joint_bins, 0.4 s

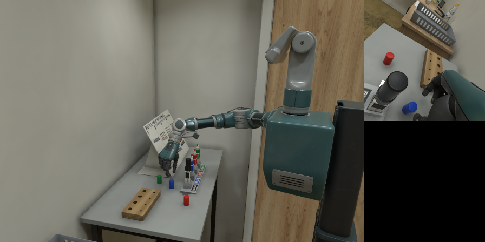R joints 75 46 -83 83 113 -64 -62, 555 -117 80, -1 0 -100, 0 100 0, 23, tips 15 20 124, 15 73 125, 6 43 74, -10 40 66, -21 39 60. Torso joints 677. Base. Camera 1 799 617, 46 -85 -26, -88 -48 1

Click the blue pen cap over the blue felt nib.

125 127 128 127 127 130 126 62 128 128 128 128 128 128 128 128 128 128 128 128 128 128 128 128 128 128 128
